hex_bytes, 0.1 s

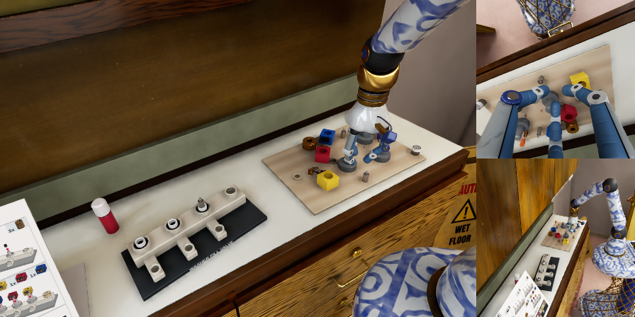R 249 459 557, -2 100 1, -92 -2 40, 24, tips 0 -20 146, 17 10 147, -18 10 146. Base. Camera 562, -6 62 78, 100 9 0

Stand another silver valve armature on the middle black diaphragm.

7AC787883800800800D4B800800800800800800800800800800800800
